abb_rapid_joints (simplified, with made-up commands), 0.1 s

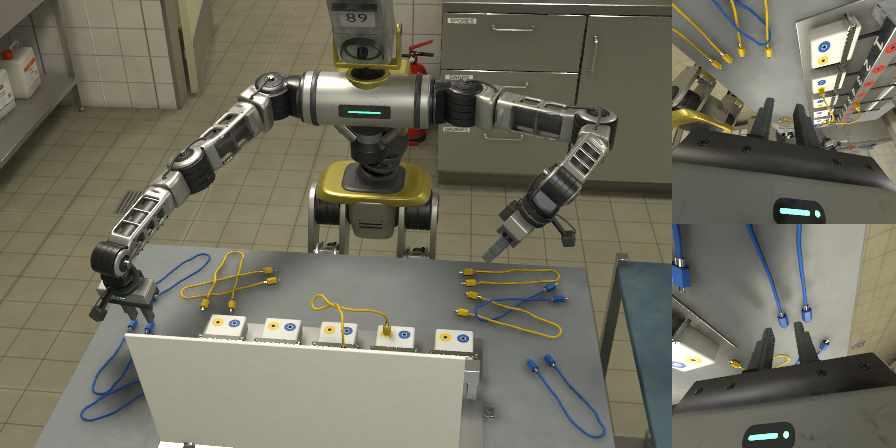R joints 77 30 -72 16 -107 101 -7, 520 -435 57, -31 3 -95, -12 -99 1, 28. L joints 90 72 -84 95 -58 86 84, 418 295 203, -7 -54 -84, 89 -42 20, 28. Torso joints 416. Base. Camera 1820 221 1240, -81 -14 -57, -15 99 -4
T_ROB_R: MoveAbsJ [77.3,29.6,-71.8,16.3,-107.2,100.7,-7.3], v10, fine, tool0;
T_ROB_R: g_MoveTo 28.4;
T_ROB_L: MoveAbsJ [89.5,72.2,-84.2,94.7,-57.8,86.2,84.5], v10, fine, tool0;
T_ROB_L: g_MoveTo 28.3;
Set_torso [416.4];
Set_base [0.0,0.0,0.0];

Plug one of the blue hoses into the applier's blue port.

T_ROB_R: MoveAbsJ [77.3,29.5,-71.8,16.1,-107.2,100.6,-7.4], v10, fine, tool0;
T_ROB_L: MoveAbsJ [91.0,75.5,-85.0,98.6,-59.6,88.5,98.3], v200, fine, tool0;
Set_base [-0.2,0.0,0.0];
